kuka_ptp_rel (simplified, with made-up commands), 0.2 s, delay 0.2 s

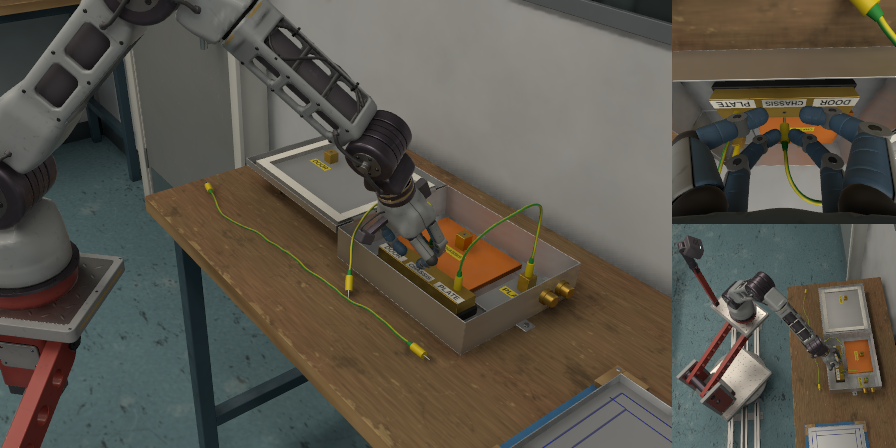R joints 88 35 96 32 34 -158, 378 -659 79, 30 -30 -91, 70 71 0, 30, tips 18 -23 130, 18 23 131, -18 12 147, -18 -11 147. Torso joints 404. Base. Camera -618 -659 758, 84 12 -54, 15 -99 2

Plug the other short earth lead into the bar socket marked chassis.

PTP_REL {A1 0.19, A2 0.27, A3 -0.05, A4 0.83, A5 0.20, A6 -0.73}
GRIP(30.1)
